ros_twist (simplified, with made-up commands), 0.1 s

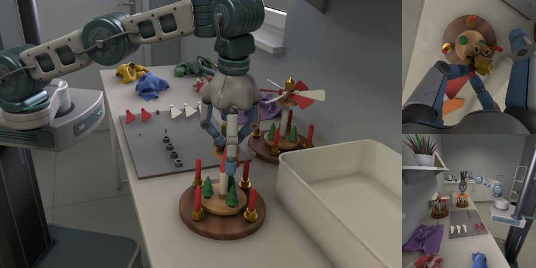R 622 -196 218, -2 13 -99, 98 19 0, 7, tips 0 -12 157, 97 0 156, 0 14 157, -97 0 156. Base. Camera 683 -854 563, -16 88 -45, 98 19 3

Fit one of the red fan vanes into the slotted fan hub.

twist: {linear: {x: -0.005, y: 0.009, z: -0.042}, angular: {x: -0.29, y: -0.08, z: 0.00}}
gripper: {position: 0.000}
thumb: {thumb_x: 0.000, thumb_y: 0.000, thumb_z: 0.000}
index: {index_x: 0.000, index_y: 0.000, index_z: 0.000}
middle: {middle_x: 0.000, middle_y: 0.000, middle_z: 0.000}
ring: {ring_x: 0.000, ring_y: 0.000, ring_z: 0.000}
cmd_vel: {linear: {x: 0.000, y: 0.000}, angular: {z: 0.00}}
